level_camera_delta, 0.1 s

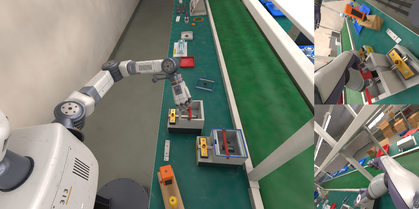R 138 387 -14, 11 16 98, 99 -7 -10, 96, tips 15 -12 123, 21 106 124, 4 106 125, -13 107 122, -28 104 102. L 71 611 477, 42 91 0, 7 -3 100, 9, tips 16 -30 124, 15 -63 126, 7 -45 63, -10 -42 56, -22 -42 51. Camera 774, -9 76 64, 99 12 0

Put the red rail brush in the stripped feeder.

R500500500500500500500 L499506499499506498491t501491498i501509497m500500500r500500500l500500500
